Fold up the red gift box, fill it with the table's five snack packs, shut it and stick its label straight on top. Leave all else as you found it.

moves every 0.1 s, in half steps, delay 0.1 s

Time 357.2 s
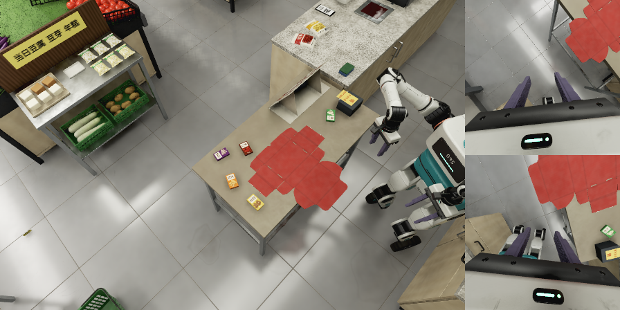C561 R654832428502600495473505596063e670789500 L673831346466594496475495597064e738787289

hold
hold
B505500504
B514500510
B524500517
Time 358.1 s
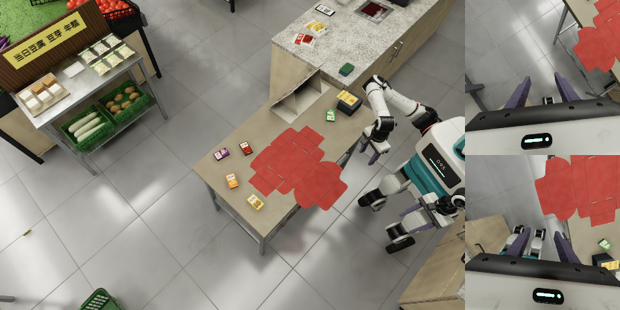C561 R637832414502600495465505594063e651789489 L664831334466594493467495594064e734787283

B559503543
B563503547
L502500498 B565503549
R500500498 B567503550
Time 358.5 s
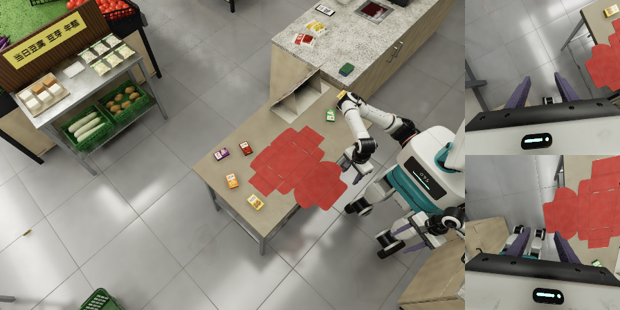C561 R613832388502600496453505588063e618789465 L650831312467594489454495589064e727787272

B568503551
B568503551
B566503549
B562503546
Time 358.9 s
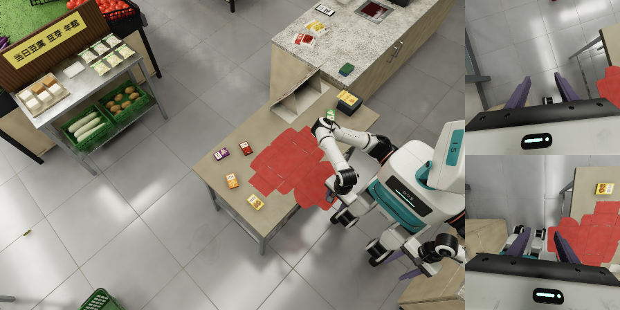C561 R590832354503600496439505579063e583789432 L639831286469594484441495581064e721787259

B558503543
B553502539
B546501535
B539501529
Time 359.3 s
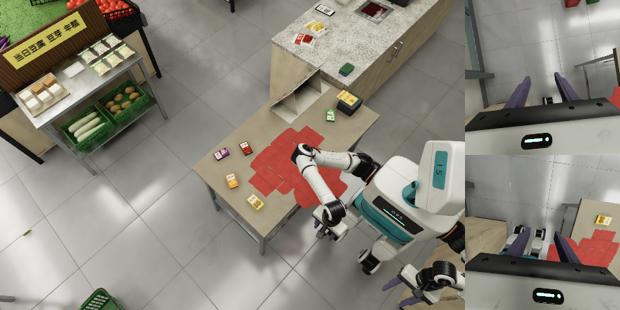C561 R576832324504600497430505571063e558789399 L633831263472594480431495572064e718787246

B531501523
B523500517
R501500504 L500500502 B513500510
B506500504
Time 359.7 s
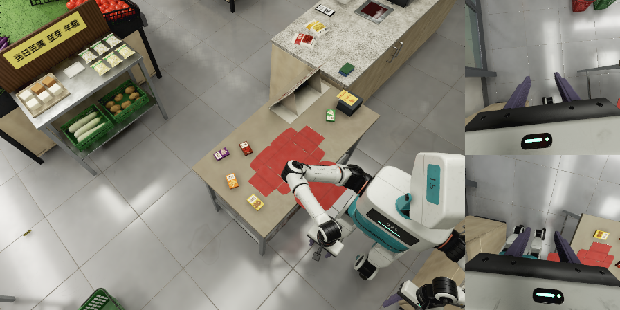C561 R570832309504600497425505566063e546789380 L631832251473594478427495568064e717787239

B505500499
B511500495
B521500492
B530500490
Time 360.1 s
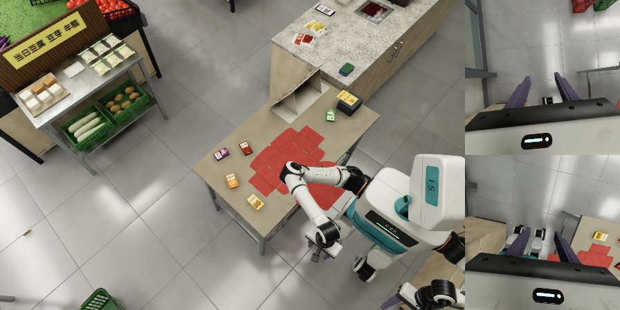C561 R568832308504600497426505567063e543789377 L628831249473594478427495568064e714787236

B537499487
B544499484
L498500500 B550499482
B556499480
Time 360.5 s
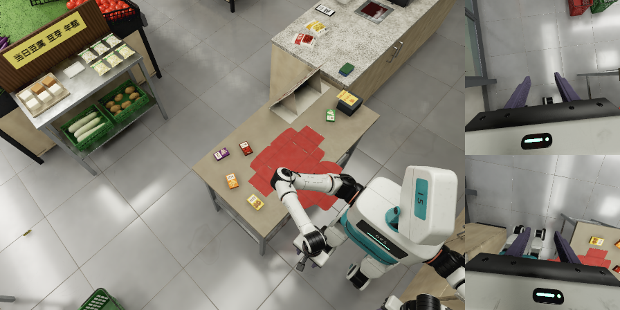C561 R554832299503600496429505570063e534789371 L612831238472594479430495571064e699787223

B560499479
R498500500 B563499477
L498500500 B566499476
B569498475
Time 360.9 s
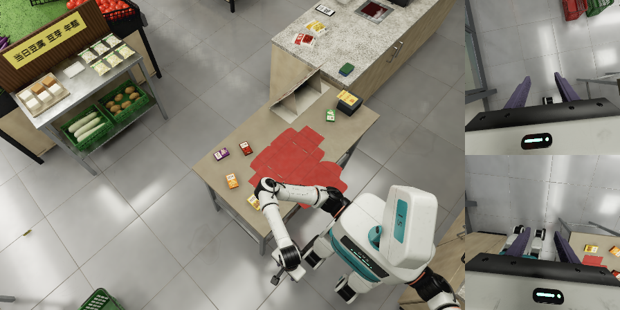C561 R532832287503600496434505575063e517789361 L585831222471594481435495576064e672787202

B570498475
B569498475
B568499475
B566499476
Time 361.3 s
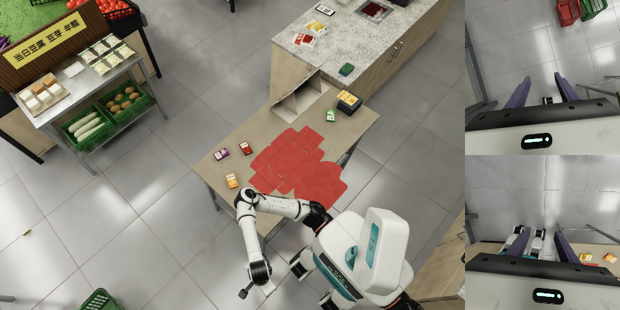C561 R505832276503600496440505579063e496789350 L553831207470594484441495581064e639787180

B564499477
B560498479
B555499480
B549499482
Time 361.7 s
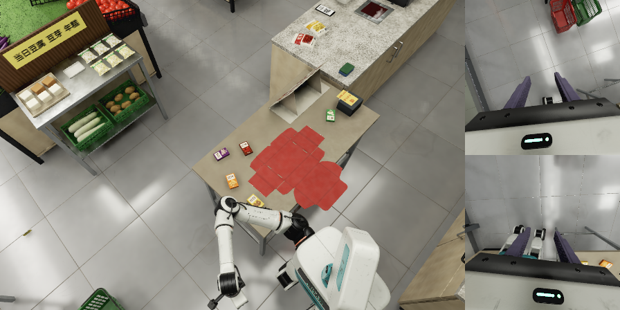C561 R481832267503600496445505583063e477789342 L524832195469594486447495585064e607787162

B542499484
R502500500 B535500487
B528500490
B521500493
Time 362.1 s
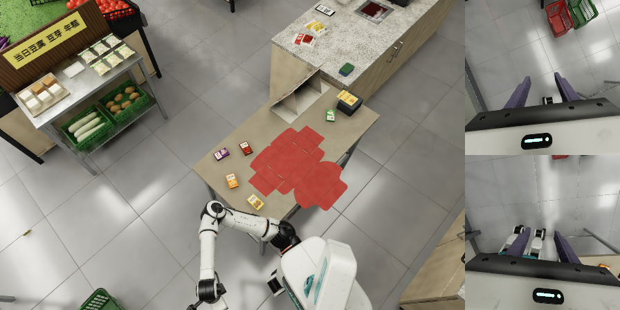C561 R465832263503600496449505586063e463789337 L505831189468594487451495587064e584787151

B513500496
B505500497
B504500494
R502498502 B509500487
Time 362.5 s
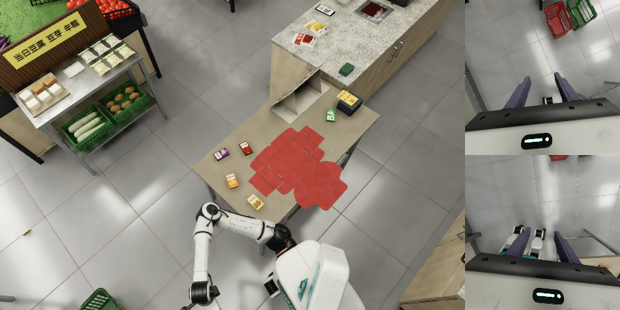C561 R461832262503600496450505587063e459789335 L500831187468594488452495588064e577787148

B517500477
B524499468
B531499459
R498500502 B536498452
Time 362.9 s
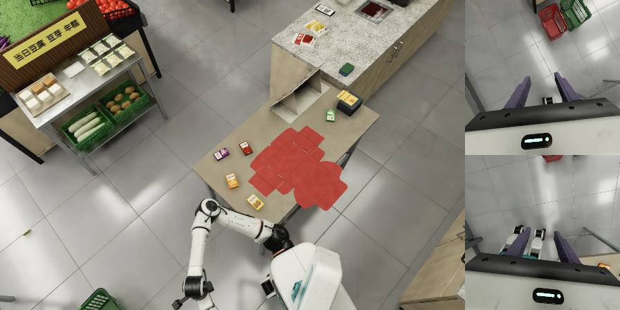C561 R453832266502600496457505590063e457789339 L486831189467594490459495591064e563787145

B541498445
B546498438
B550497432
B553496428
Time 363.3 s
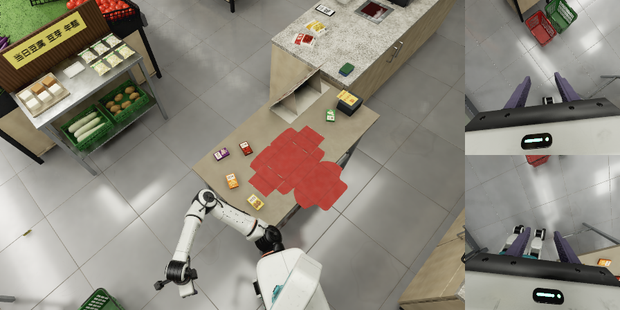C561 R436832279501600495474505596063e453789350 L455831197466594496476495597064e525787140

R500502502 L497500503 B555496425
B557496422
R500500502 B558496420
B558496420
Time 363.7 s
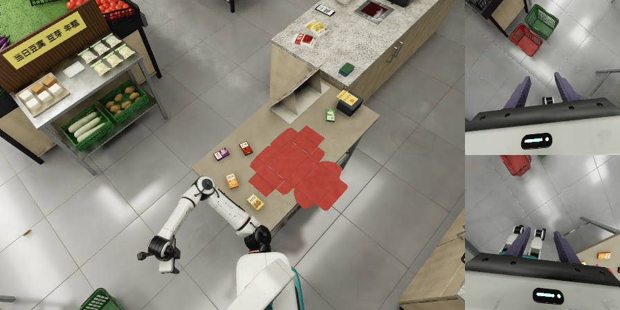C561 R418832300500600495497505600063e451789365 L417831216466594505499495600064e473787144

B558495421
B557495423
B555496425
B551497429
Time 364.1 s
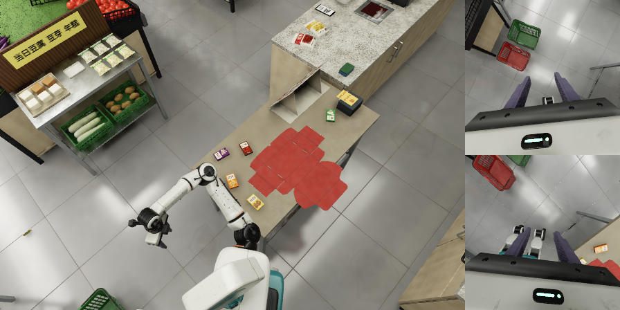C561 R405832326499600495521505598063e453789381 L384831245468594513523495597064e420787161

B548497434
B544498440
R500500500 L502500500 B539498446
B534498453
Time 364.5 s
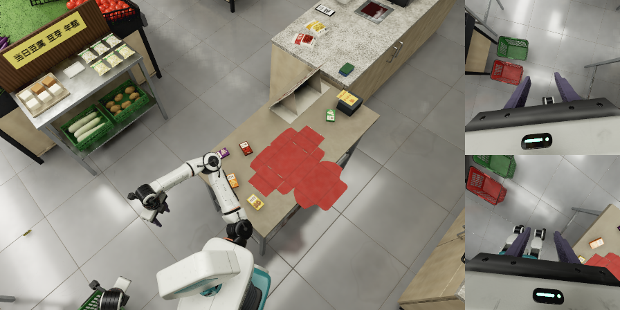C561 R399832349498600495540505592063e457789393 L362831273471594519542495591064e380787185

B528499462
B522500470
B515500479
L501498496 B509500488
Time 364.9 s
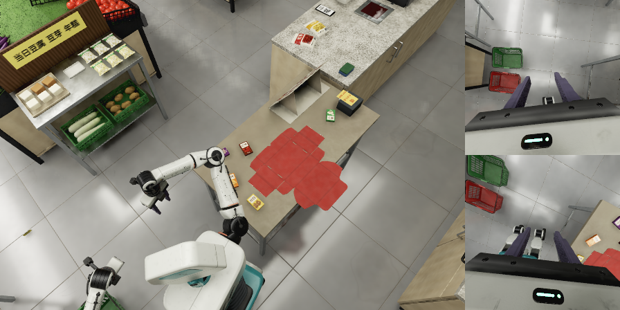C561 R398832362498600495550505587063e461789400 L353832291473594522552495586064e359787203

R500498498 B504500496
B507500498
R500500498 B517500497
B528500494
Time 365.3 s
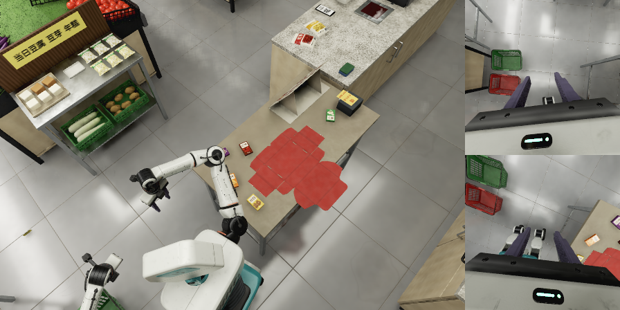C561 R397831364497600496551505586063e461789402 L351831293473594522553495585064e355787207

B537500491
B545500489
B553499488
B558499487
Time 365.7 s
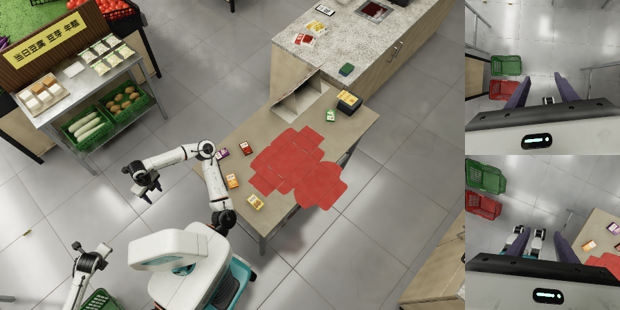C561 R385832375497600496554505584063e451789410 L337831306474594523555495583064e340787217

B562499486
B565499485
B567499484
B567499484
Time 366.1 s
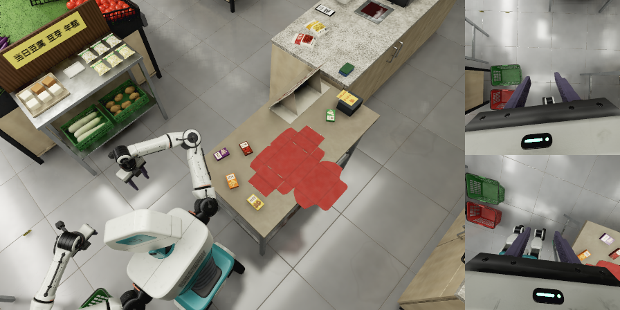C561 R365832393497600496557505582063e434789425 L314831326475594524559495581064e315787237

B565499485
B562499486
B557500487
B551500488
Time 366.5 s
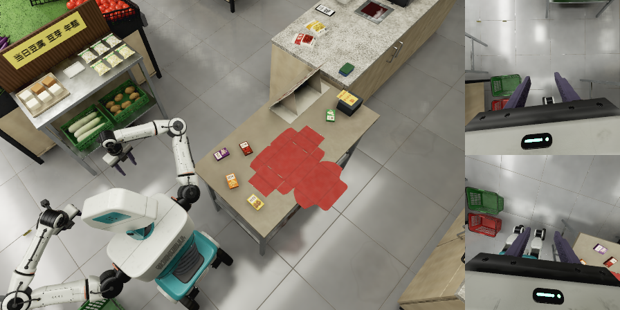C561 R346832413497600496561505579063e416789441 L293831348476594525563495578064e289787260

B544500490
B535499492
B526499494
B517500496
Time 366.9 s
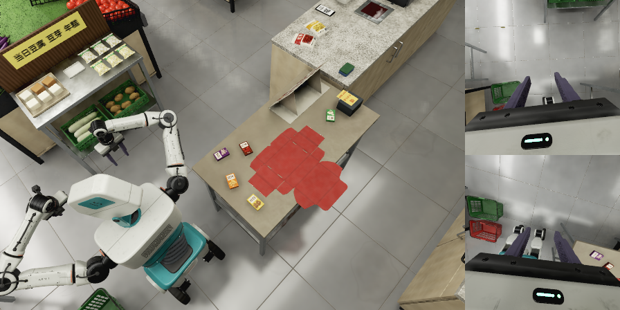C561 R335832426497600496563505577063e404789453 L279832363477594526565495576064e271787276

B508500498
B503500498
B504500495
B510500491
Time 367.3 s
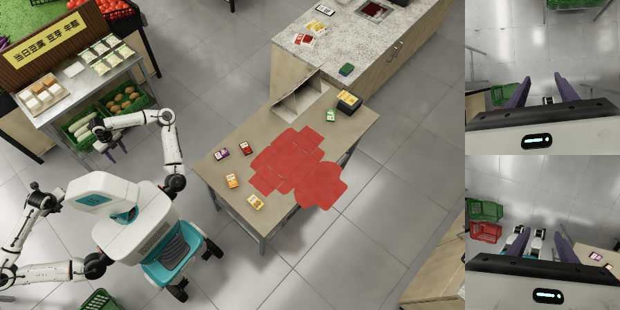C561 R333832428497600496564505577063e402789456 L277831366477594526565495575064e267787280

B515500487
B520500482
B524500478
B527499475
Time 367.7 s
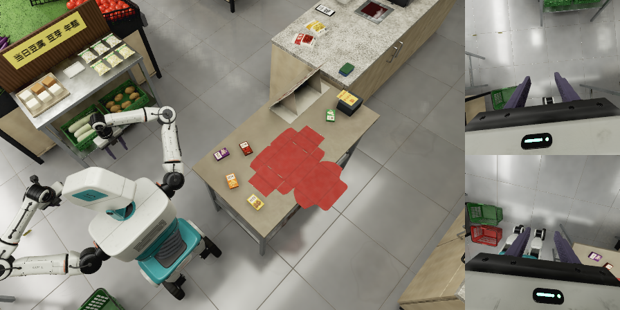C561 R332832435497600496567505574063e402789459 L273831375478594527569495572064e261787288

B531499471
L500500502 B535499467
R500500502 B539499463
B542499460
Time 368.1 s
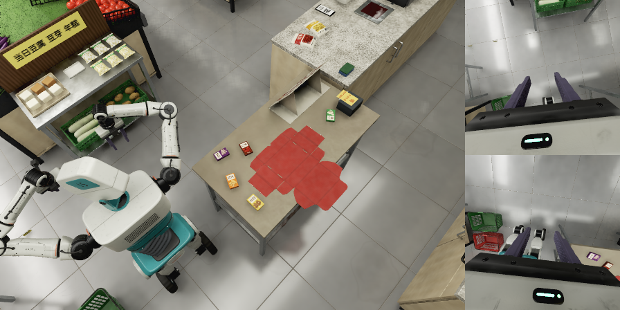C561 R332832449496600497574505567063e403789466 L267831395481594529575495566064e247787308

B546498457
B549498454
B552497451
L500502502 B555497448
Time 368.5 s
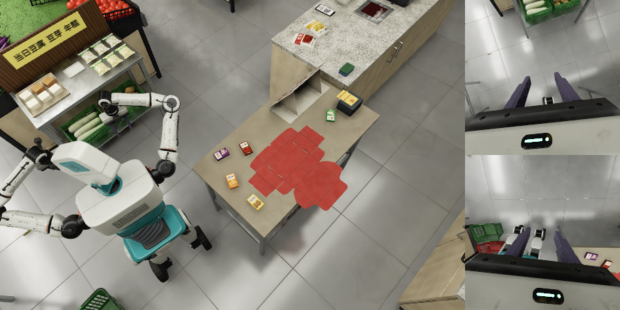C561 R333832469496600497582505556063e406789476 L262831425485594531584495555064e231787340

B558497445
B561497443
B563497441
R502502500 B565497439
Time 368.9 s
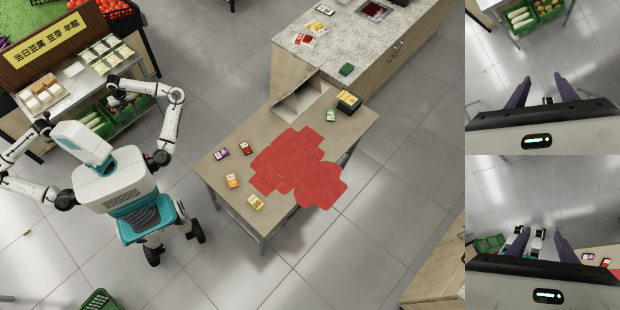C561 R339832494495600498591505541063e412789488 L261831463491594533592495540064e216787384

B567496436
B569495435
B571495434
B572496433
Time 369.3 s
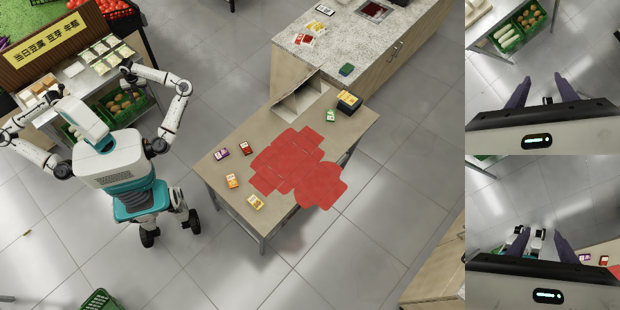C561 R351832521495600499597505523063e421789500 L268831505498594534598495521064e209787436

B573496431
B573495430
B574495430
B574495431
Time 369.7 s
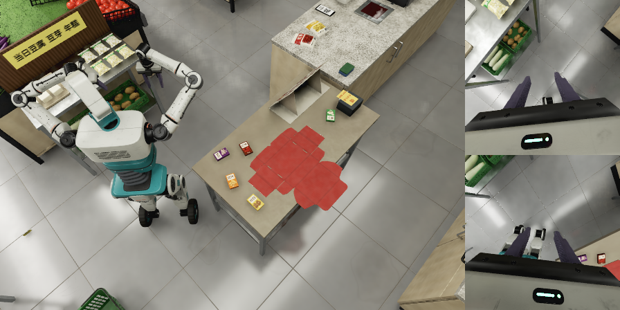C561 R369832547495600500600505502063e433789512 L285832549505594534600495500064e212787494

B574496431
B574496430
L502498500 B573495430
B572495432
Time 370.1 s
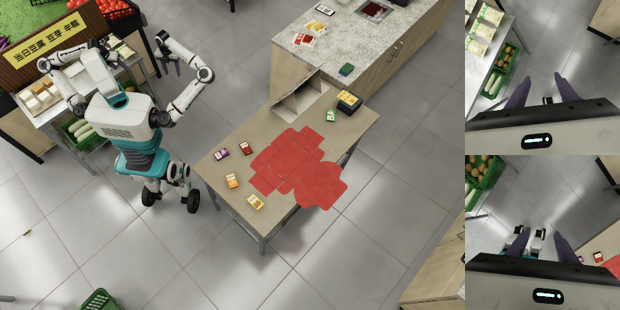C561 R392832569495600501598505480063e447789521 L311832589512594532597495478064e228787550

B571495433
B570496434
B569496435
B567496437
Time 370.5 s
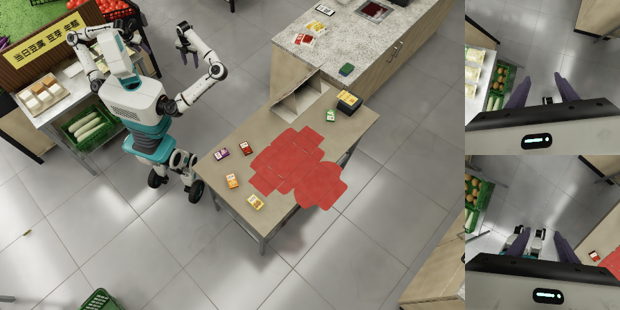C561 R419832584495600502592505461063e463789526 L343831621518594529591495459064e254787600

B565496439
B563497441
B560497443
B558497445
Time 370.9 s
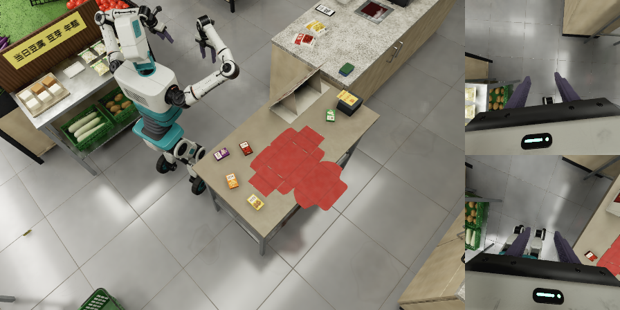C561 R445832594496600503583505444063e478789528 L378831643524594525582495443064e287787641

B555498448
B552498451
L498500500 B548498455
R500498500 B545498458
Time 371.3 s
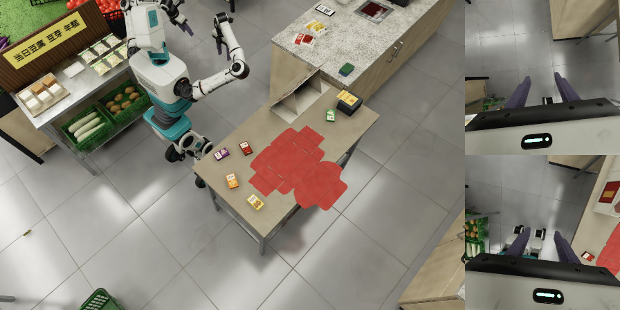C561 R468832597496600503573505432063e491789527 L410831657527594521572495430064e321787669

B542499461
B538499464
B534499467
B531499471
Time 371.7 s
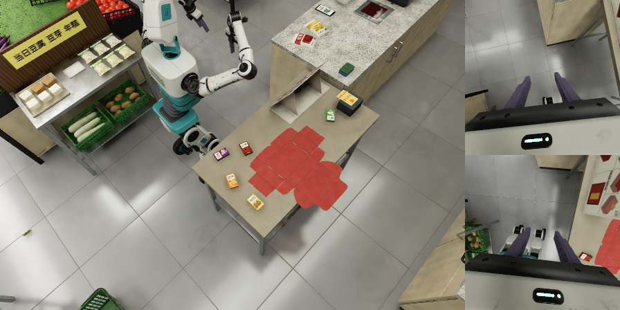C561 R486832598497600504565505424063e500789526 L434832664529594518563495423064e349787687

B527499475
B522500479
B518500483
R496500501 L496498499 B514500487
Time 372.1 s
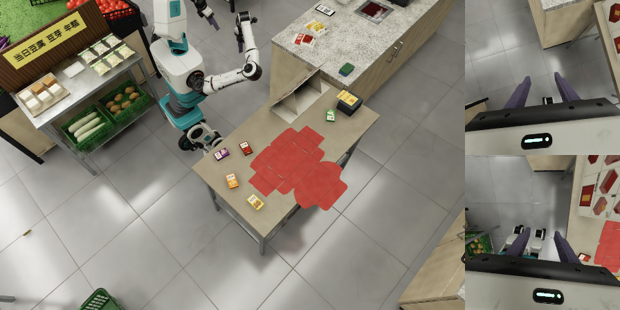C561 R497832597497600504559505419063e506789524 L450831667531594516557495418064e368787697

R498500500 B509500491
R500500500 B505500495
hold
hold
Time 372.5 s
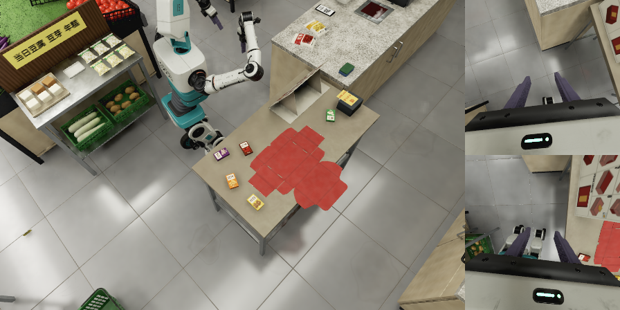C561 R500832597497600504557505418063e508789523 L455831667531594515555495417064e375787700

hold
hold
hold
B501500497
B504500491
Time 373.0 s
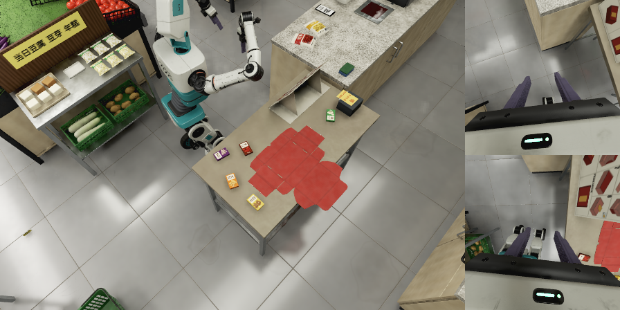C561 R500832597497600504557505418063e508789523 L455831667531594515555495417064e375787700

B507500483
B511500476
B513500469
L502500500 B516499463
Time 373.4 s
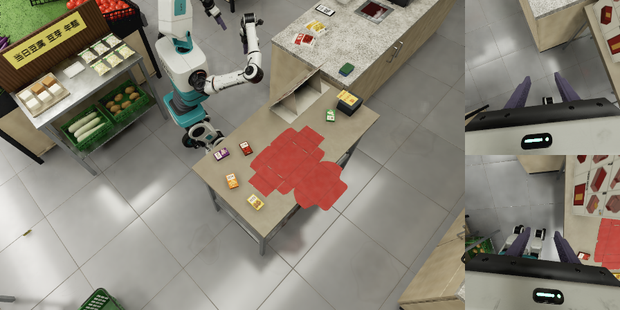C561 R504832592497600504552505415063e508789519 L463831666532594513550495414064e383787703

R502500498 B519499457
B521499450
B523499444
B526499440
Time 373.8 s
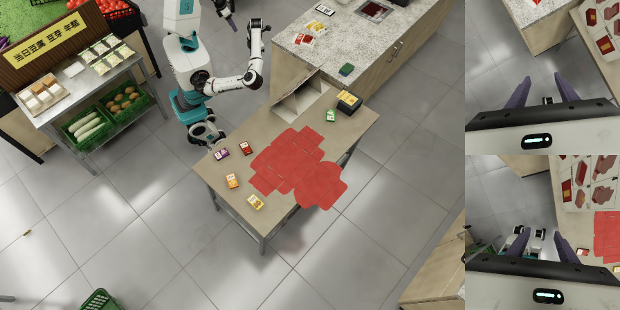C561 R513832581498600505539505408063e507789509 L483831659533594508537495407064e407787707

L502500498 B528498435
B529498431
R500500498 B531498427
B532498424
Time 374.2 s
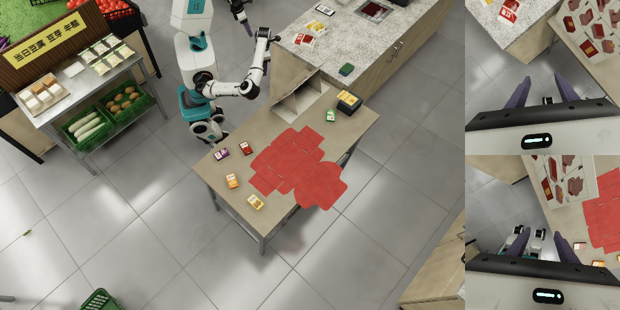C561 R523832562499600505520505402063e502789494 L510831645534594501518495402064e444787707

B533497421
B534497419
B535497418
B535498418
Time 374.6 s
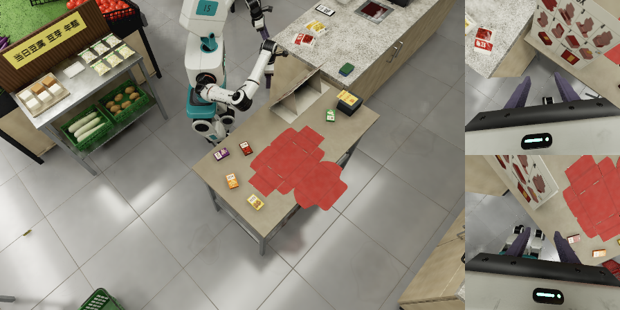C561 R529832538500600505495505400063e493789477 L537831622534594493493495400064e487787698

B535498417
B535497418
B535497419
B534498421
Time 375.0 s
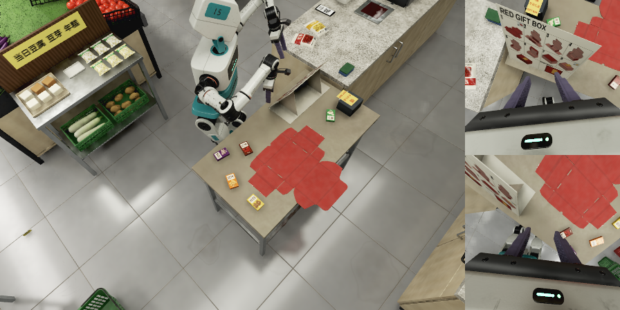C561 R530832512501600505471505405063e479789462 L558831592531594485469495405064e530787678

B532498423
B531498426
B530498429
B528498434
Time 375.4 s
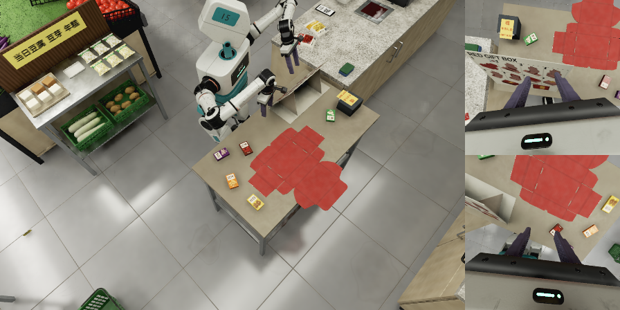C561 R524832489503600504449505414063e463789452 L570831560526594478447495415064e563787650

B526498439
B524499444
B522499449
L500500502 B519499454
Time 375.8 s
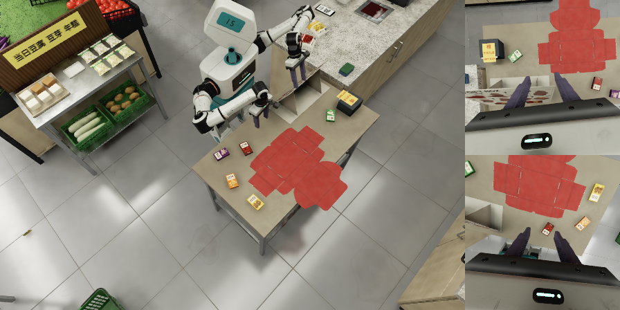C561 R516832472503600504434505425063e448789447 L574831533522594474433495426064e585786622

B516499461
R500500500 B514500468
B511500475
R502500502 B508500481
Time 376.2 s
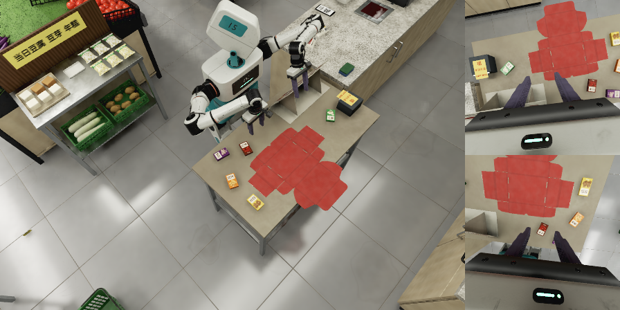C561 R510832462504600504426505433063e438789445 L574831517519594471425495434064e595787602

L500500502 B505500488
hold
R500500502
hold
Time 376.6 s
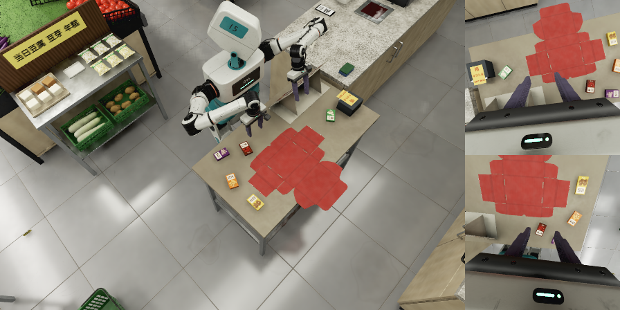C561 R508832460504600503424505435063e436789445 L574831512518594471423495437064e598787595

hold
hold
R502554491500498500500 L498554498510498510500
R504606483 L493608497521496520500
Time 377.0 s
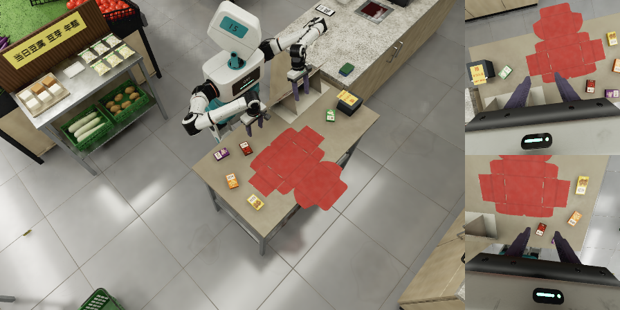C561 R508833460504600503424505435063e436789445 L574832513517594471423495436064e598787596

R505628478500496500500e487554480 L493630495526496523500
R506624480500496500500e488550484 L491626498526498523500
R504622483500496500500e493552485 L490622500524498523500e513548460
R504624481500496498500e495552487 L491622498523496521500e509546459
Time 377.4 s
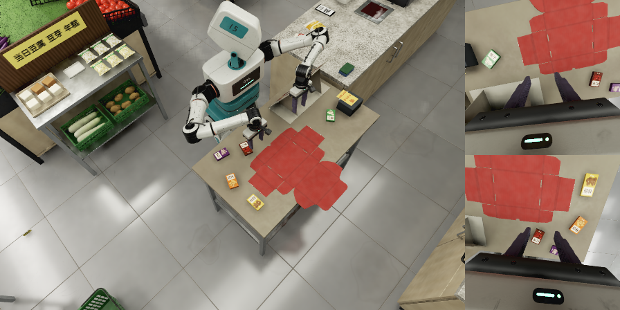C561 R509860456503600503426505433063e434800441 L572860512501600491426494434064e602796588

R506624480500496498500e498552490 L491622496523496521500e508552453
R504622481e502552491 L491622498524496523500e506562454
R504622481500498500500e505552493 L493622497524496523500e501566451
R504614481500496498500e511550495 L493612497521496520500e494560448
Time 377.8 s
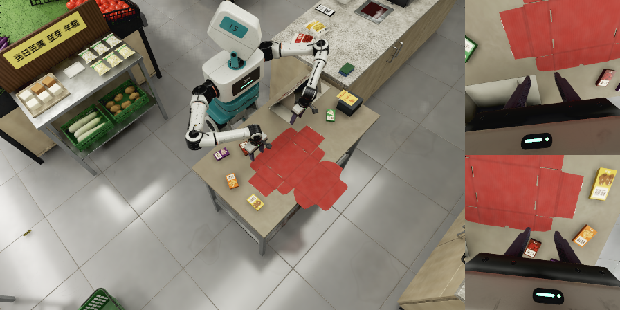C561 R510888452503600504428505431063e434812438 L570888512483598510429494430064e604808577

R503570487e508530498 L494568499513498511500e495538468
R501522496 L498520500e498512492
Le500500500
L500498500
